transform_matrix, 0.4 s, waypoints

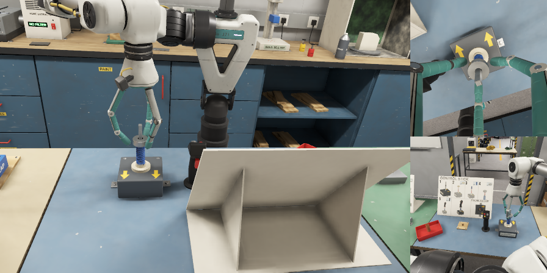R 545 -272 139, 0 0 -100, -76 -65 0, 45, tips 0 -29 199, 25 15 200, -25 14 199. Base. Camera 1224 -206 526, -87 12 -48, 9 99 8
matrix: 0.653 -0.757 -0.001 0.545 -0.757 -0.653 0.001 -0.272 -0.002 0.000 -1.000 0.139; gripper: 0.045; thumb: 0.000 -0.029 0.199; index: 0.025 0.015 0.200; middle: -0.025 0.014 0.199
base: 0.000 0.000 0.000

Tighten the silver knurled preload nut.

matrix: 0.969 0.246 -0.003 0.546 0.246 -0.969 0.001 -0.272 -0.003 -0.001 -1.000 0.138
